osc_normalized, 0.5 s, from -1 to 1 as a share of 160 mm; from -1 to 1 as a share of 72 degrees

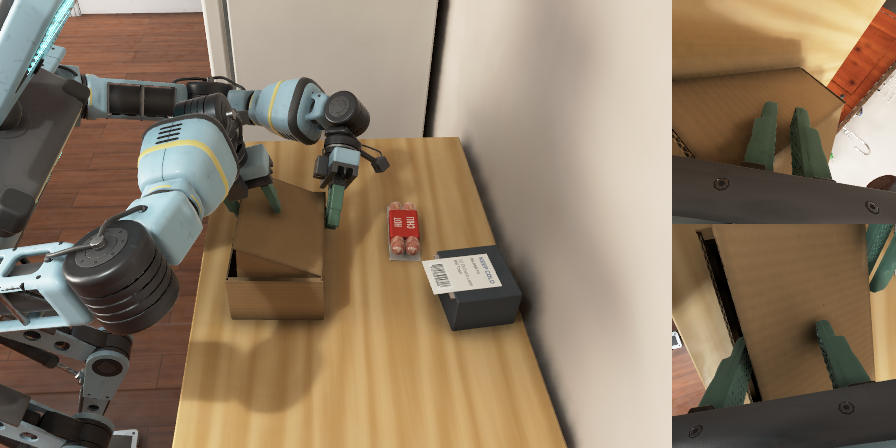R 508 15 937, 28 17 -94, 96 -3 28, 54. L 635 43 882, -17 -81 -56, 20 -58 79, 14. Base. Camera 602 -808 1623, 4 75 -66, 100 -4 0

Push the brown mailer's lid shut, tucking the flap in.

[-0.034, 0.003, -0.029, 0.002, -0.016, -0.006, 0.03, 0.041, 0.021, 0.022, 0.000, -0.005, -0.005, 0.75, 0.000, 0.000, 0.000]
